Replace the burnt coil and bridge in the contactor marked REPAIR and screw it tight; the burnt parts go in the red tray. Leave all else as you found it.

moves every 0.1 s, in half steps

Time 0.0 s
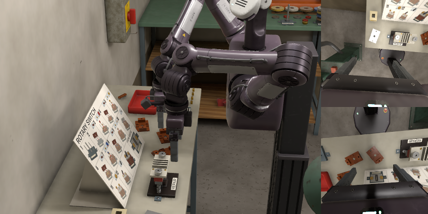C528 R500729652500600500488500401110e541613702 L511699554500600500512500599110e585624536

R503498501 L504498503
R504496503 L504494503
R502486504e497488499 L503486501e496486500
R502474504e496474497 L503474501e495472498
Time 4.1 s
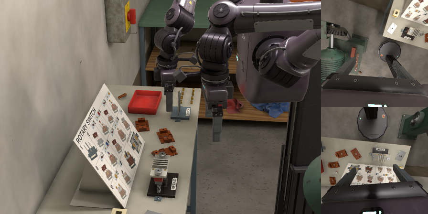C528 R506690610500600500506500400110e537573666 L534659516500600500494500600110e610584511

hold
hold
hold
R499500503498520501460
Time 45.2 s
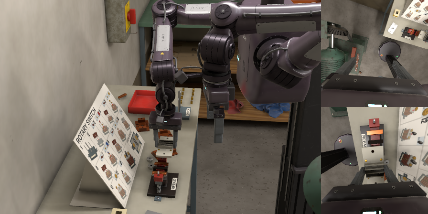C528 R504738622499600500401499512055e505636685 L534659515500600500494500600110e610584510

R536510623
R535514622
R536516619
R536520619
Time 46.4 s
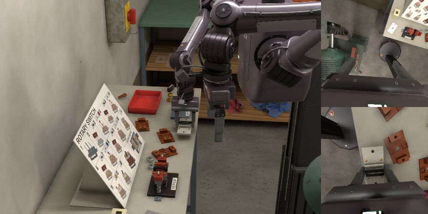C528 R523762693500600500401500513055e553643741 L534659516500600500494500600110e610583510

R503538510
R500522500
R502510499
R504504498
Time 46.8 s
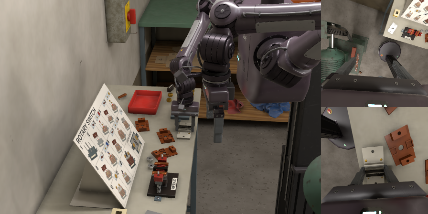C528 R523767693500600500401499513055e551645740 L534659516500600500494500600110e610583510

hold
hold
hold
R500498500
hold
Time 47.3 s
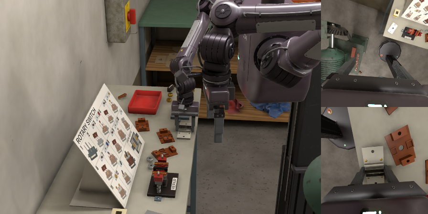C528 R523767693500600500401500513055e551645740 L534659516500600500494500600110e610583510

hold
hold
R504500500500500500515
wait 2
R502500499
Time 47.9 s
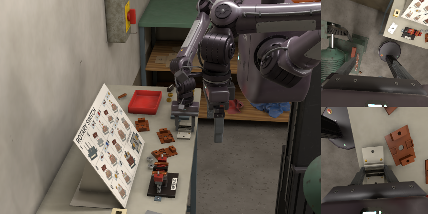C528 R523767693500600500401500513055e551645740 L534659516500600500494500600110e610583510

hold
hold
R503496501
R503480501
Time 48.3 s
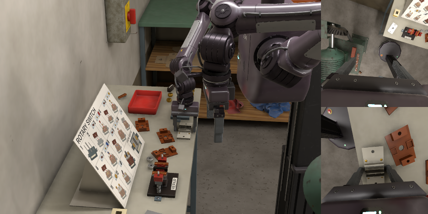C528 R523767693500600500401500513070e551645740 L534659516500600500494500600110e610583510

R502460499
R498448483
R491446462
R483450434
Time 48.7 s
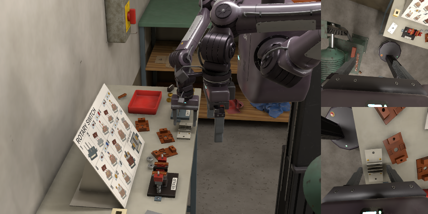C528 R522757689500600500401500513070e553643741 L534659516500600500494500600110e610583510

R476456408
R472460397
R471466395e401506437
R473470394e403504429
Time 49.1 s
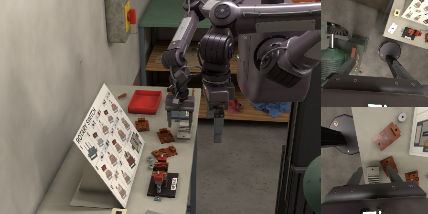C528 R516748668500600500401500513070e534645731 L534659516500600500494500600110e610583510

R474474396e411506418
R473478394e419508412
R473480394e429506409
R473482394e437502404
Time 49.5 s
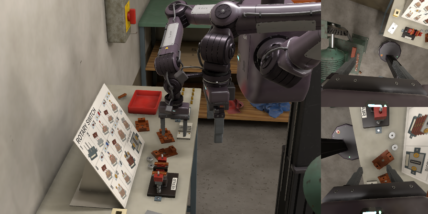C528 R510743644500600500401500513070e516646712 L534659515500600500494500600110e610584510

R472484392e442484395
R472488392e451482392
R470490393
R471494395
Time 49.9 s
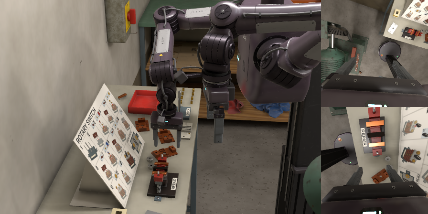C528 R503740620500600501401500513070e506644688 L534659515500600500494500600110e610584510

R473500399498498501500
R479512418
R485524442
R493538470
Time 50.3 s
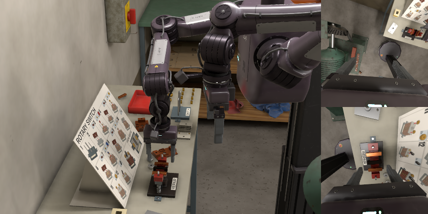C528 R498743601500600500401500512070e504647669 L534659515500600500494500600110e610584510

R498548492
R502536504
hold
hold
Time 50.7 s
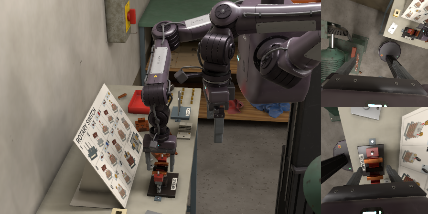C528 R498750600500600500401500512070e505651667 L534659515500600500494500600110e610584510

hold
hold
hold
R502500504500500500476
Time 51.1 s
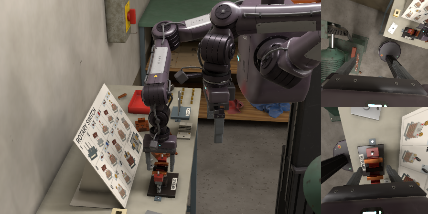C528 R498750600500600500401500512070e505651667 L534659515500600500494500600110e610584510

hold
hold
hold
R503498501
hold
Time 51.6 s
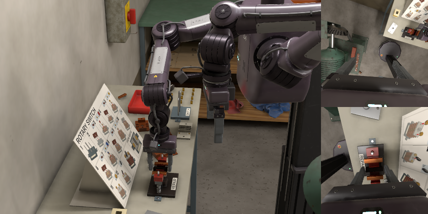C528 R498750600500600500401500512050e505651667 L534659515500600500494500600110e610584510

hold
R501498502500500500495
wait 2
R502476504
R501456506498502501500
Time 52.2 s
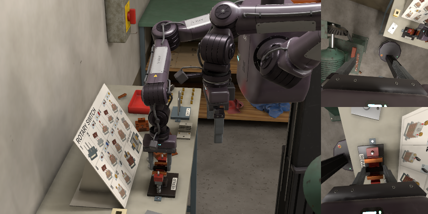C528 R498749600500600500401500512050e505650667 L534659515500600500494500600110e610584510

R501452527500508500500
R500458555500516500500
R497470588500524500500e500466577
R494480612500532500500e508462596
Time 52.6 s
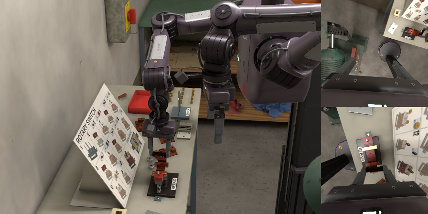C528 R497740611499600500403499524050e504644679 L534659515500600500494500600110e610583510

R495490623499534498500e520478605
R496496624499536498500e532488610
R495500623500536500500
R496502620500536500500
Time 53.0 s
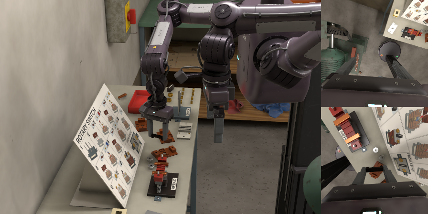C528 R495739638500600499413500549050e511640704 L534659516500600500494500600110e610584510

R494504621502536499500
R495506623502534499500
R495508623500534500500
R494510621500536500500
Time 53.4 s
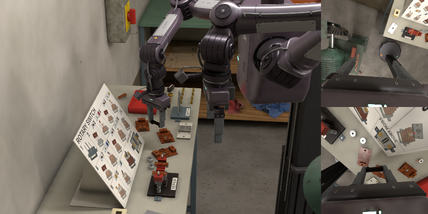C528 R494740665500600499429500571050e525640724 L534659515500600500494500600110e610584510

R494510621501536502500
R494510621501534502500
R494512621500536500500
R496514620500536500500
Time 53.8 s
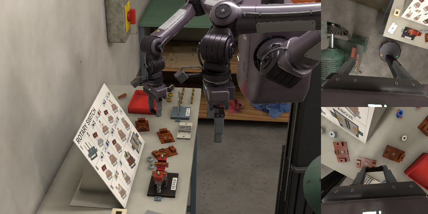C528 R492743691500600499451500587050e541640736 L534659516500600500494500600110e610584510

R496514620502534499500
R493514619500534500500
R493516619501536502500
R495516618501536502500
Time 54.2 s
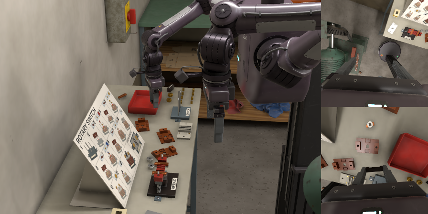C528 R490747718500600500476500597050e550640741 L534659516500600500494500600110e610584510

R494516616500534500500e504498503
R495518618500534500500
R493520615503534501500
R496524607502532499500
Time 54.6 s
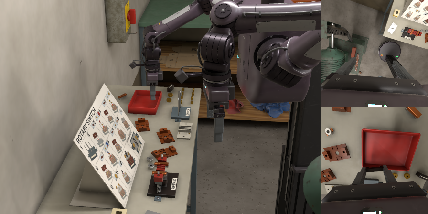C528 R489751744500600500503500600050e551641741 L534659516500600500494500600110e610584510

R497522579500524500500
R498518551501516502500
R502508524
hold
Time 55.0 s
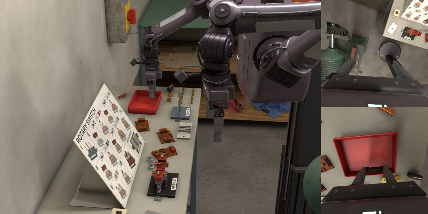C528 R488756757500600499516501599050e547644739 L534659516500600500494500600110e610584510

hold
hold
hold
hold
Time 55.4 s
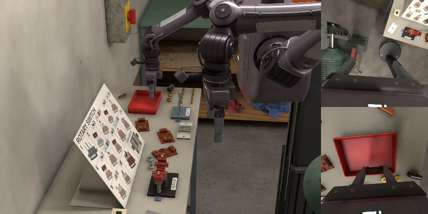C528 R488755757500600500516500599050e547643739 L534659516500600500494500600110e610584510

R501498497
R502498495
hold
R503498496
hold
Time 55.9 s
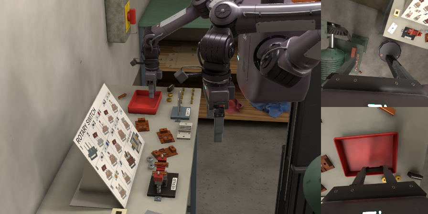C528 R488756757500600500516500599050e547644739 L534659516500600500494500600110e610584510

hold
R500500482
R496502466
R492504455
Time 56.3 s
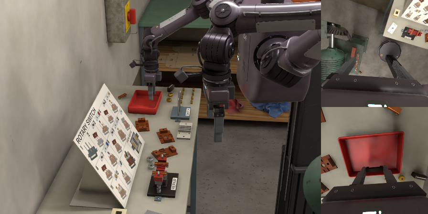C528 R487756752500600500516500599050e547644739 L534659516500600500494500600110e610584510

R491506453
R495518469
R500530487
R504532498
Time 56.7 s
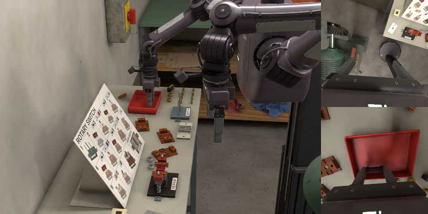C528 R485762746500600500516500599050e545646737 L534659516500600500494500600110e610584510

R503528501
R502520499
R502510499
R501502497
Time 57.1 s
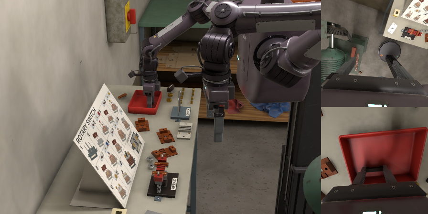C528 R485766747500600500516500599050e543648736 L534659516500600500494500600110e610584510

hold
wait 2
R502500499500500500510
hold
hold
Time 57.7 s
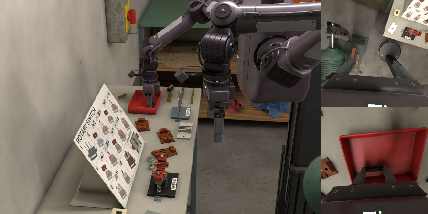C528 R485766747500600500516500599054e542648736 L534659516500600500494500600110e610584510

hold
hold
hold
R504490498
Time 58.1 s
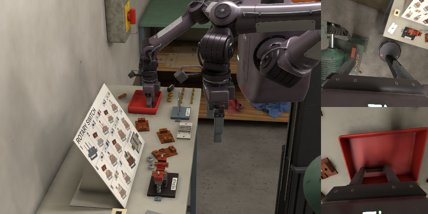C528 R485766747500600500516500599060e542648736 L534659516500600500494500600110e610584510

R504478498
R502466499
R502458499
R503458485500496500500
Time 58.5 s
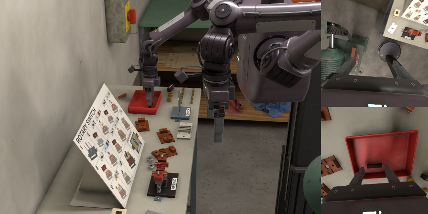C528 R485758746500600500515500599060e545645738 L534659516500600500494500600110e610584510

R506462460500488500500
R508466430500478500500e508480507
R508470400500470500500
R510474383500464500500
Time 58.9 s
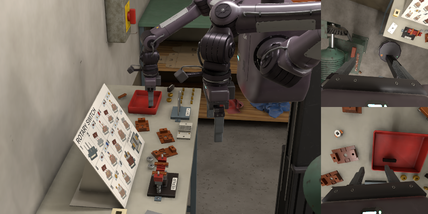C528 R487752729499600500497500600060e548641740 L534659516500600500494500600110e610584510

R512476378500462500500
R512478378500462500500
R512480378500464500500
R510482379500464500500e453498475
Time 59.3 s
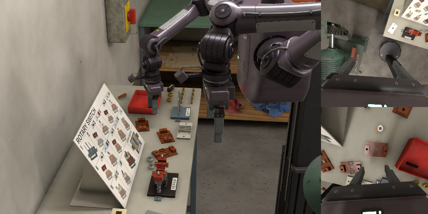C528 R489747702499600500469500595060e545641738 L534659516500600500494500600110e610584510

R510484379499462498500e445498468
R512484378499462498500e442502463
R513486380500462500500e437504454
R510486379500462500500e431504444
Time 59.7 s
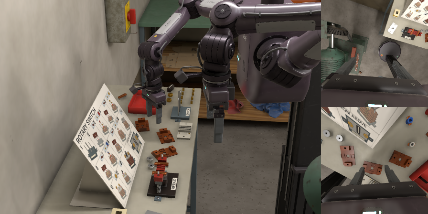C528 R491744675500600500442500582060e532641730 L534659516500600500494500600110e610584510

R512486378500462500500e432506437
R512486378500462500500e432504428
R513490380500462500500e433504418
R511490381500462500500
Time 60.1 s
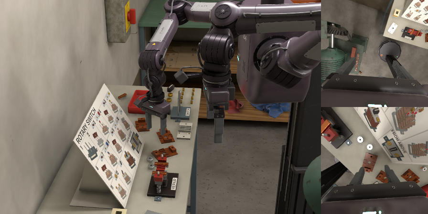C528 R494742648500600501421499561060e517642714 L534659515500600500494500600110e610584510

R510490379500462500500
R513492380499462498500
R513494380497462499500
R511498381498462501500
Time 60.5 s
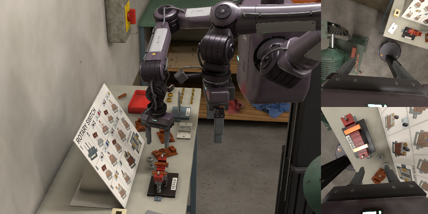C528 R496741621500600500407500536060e507643692 L534659515500600500494500600110e610584510

R511500381500462500500
R510506395500468500500
R508514421498476501500
R505524454498484501500
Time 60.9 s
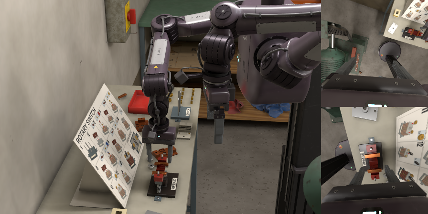C528 R497743600500600500401500514060e504645669 L534659515500600500494500600110e610584510

R503532485
R503536501
R502532504
R502520504
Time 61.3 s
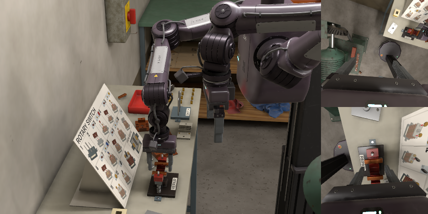C528 R498750599500600500401500513060e505649666 L534659516500600500494500600110e610584510

R501508502
hold
hold
hold
R502498504
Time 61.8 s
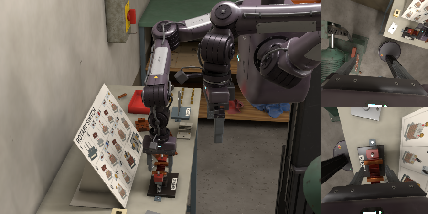C528 R498751599500600500401500513060e505650665 L534659515500600500494500600110e610584510

hold
R503498505
R504498507
hold
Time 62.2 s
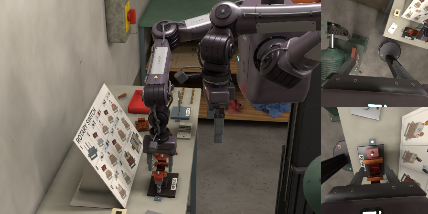C528 R498751600500600500401500513060e505650666 L534659515500600500494500600110e610584510

hold
R501498502500500500465
hold
hold
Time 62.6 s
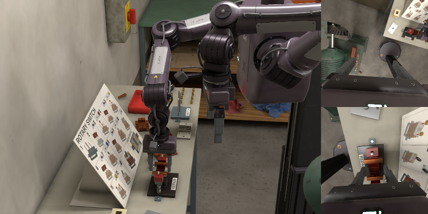C528 R498751600500600500401500513045e505650666 L534659515500600500494500600110e610584510

hold
hold
hold
hold
R503500501500500500492
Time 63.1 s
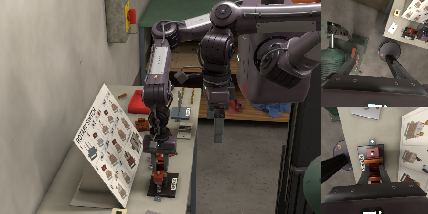C528 R498751600500600500401500513030e505650666 L534659515500600500494500600110e610584510

hold
hold
hold
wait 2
R502480504
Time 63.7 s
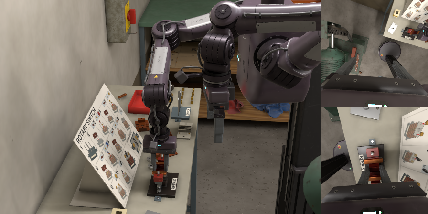C528 R498751600500600500401500513029e505650666 L534659515500600500494500600110e610584510

R502460504
R501448502
R503444505500504500500
R507448521500524500500e495460521
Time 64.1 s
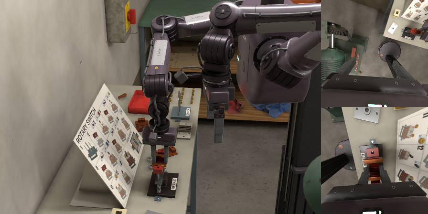C528 R498741600500600500401500514029e504645668 L534659515500600500494500600110e610584510

R511460542500550500500e497460540
R512478569500578500500e500470559
R514494586500598500500e506488574
R517514591500608500500e514518586
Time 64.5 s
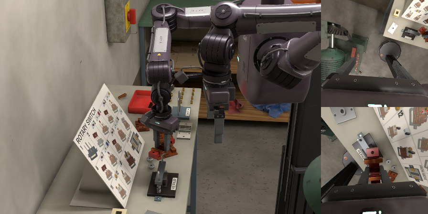C528 R500736613500600500423500564029e504638681 L534659515500600500494500600110e610584511

R523536590500610500500e520538580
R534564577500600500500e524550566
R543584559500586500500e525560548
R538594537500560500500e522564524
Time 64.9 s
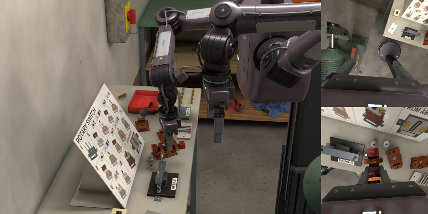C528 R506749630500600500488500599029e509649697 L534659516500600500494500600110e610583510

R526594520501532502500e520566508
R514570509501514502500
R504542503
R501522502
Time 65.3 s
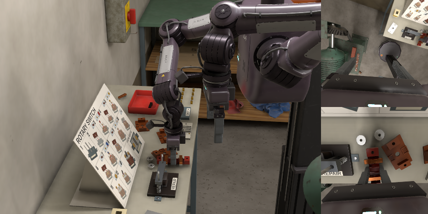C528 R510765632500600501504499600029e512660697 L534659515500600500494500600110e610584510

R503512501
R503504501
R501500502
hold
hold
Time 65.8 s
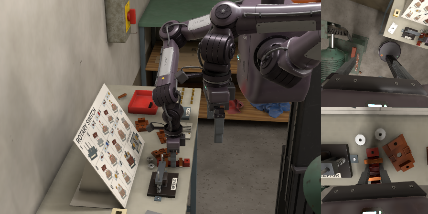C528 R510767632500600501503499600029e513660696 L534659515500600500494500600110e610584510

R501500502498500501515
hold
hold
hold
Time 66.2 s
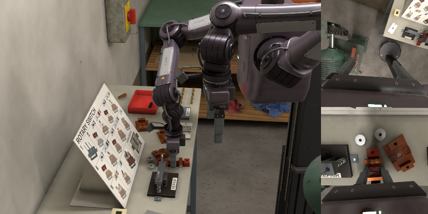C528 R510767632500600500503500600044e513660697 L534659515500600500494500600110e610584510

hold
hold
R503486501
R503466501
